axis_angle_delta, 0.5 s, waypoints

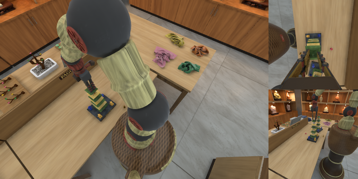R 442 -119 1140, -1 0 -100, 98 -20 -1, 27. Base. Camera 5 130 1832, 21 -45 -87, -90 -43 0

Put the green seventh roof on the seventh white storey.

position: 0.1 -0.1 -1.0; gripper: 1.9
base: 0.0 0.0 0.0
